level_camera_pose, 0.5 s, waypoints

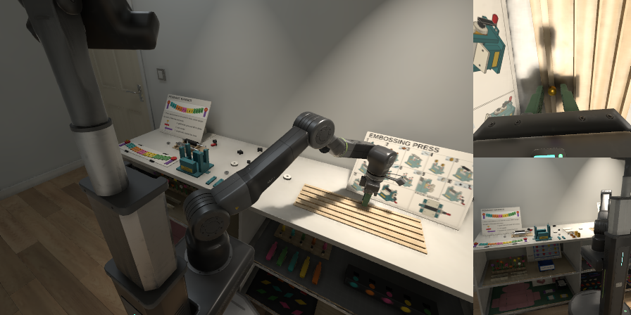R 579 628 738, 0 100 0, -52 0 -86, 31. Base. Camera 654, 1 49 87, 100 -1 0
R645657435500600500448500414031 B500500500

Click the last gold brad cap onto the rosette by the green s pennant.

R645655435500600500448500414000
